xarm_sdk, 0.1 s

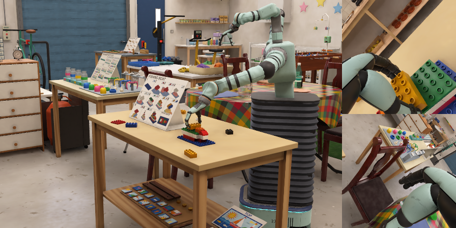R 372 -310 434, 0 0 -100, 91 -42 0, 81, tips 13 -10 103, 18 89 104, 3 90 105. L 456 668 79, 2 -2 -100, -71 -70 -1, 58, tips 12 0 105, 17 -71 105, 4 -71 105. Base. Camera 172 2652 563, 19 -96 -21, -98 -20 0
right.set_servo_cartesian([371.8, -309.8, 434.1, -180.0, 0.1, 64.9])
right.set_gripper_position(850)
right.move_thumb(12.6, -10.4, 103.3)
right.move_index(17.8, 89.0, 104.3)
right.move_middle(3.4, 89.6, 105.3)
left.set_servo_cartesian([455.8, 667.9, 79.2, -179.7, -1.7, -45.4])
left.set_gripper_position(614)
left.move_thumb(12.3, 0.0, 104.9)
left.move_index(17.4, -70.6, 105.2)
left.move_middle(3.8, -71.2, 105.2)
base.move(0.0, 0.0, 0.0)

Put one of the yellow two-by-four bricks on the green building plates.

right.set_servo_cartesian([371.8, -309.7, 434.1, -180.0, 0.0, 64.9])
right.move_thumb(12.6, -10.3, 103.3)
left.set_servo_cartesian([456.0, 667.6, 75.0, -179.6, -1.7, -45.4])
left.set_gripper_position(462)
left.move_thumb(12.5, -19.9, 104.9)
left.move_index(17.7, -57.7, 104.1)
left.move_middle(3.9, -63.5, 104.1)
base.move(0.1, -0.1, 0.0)
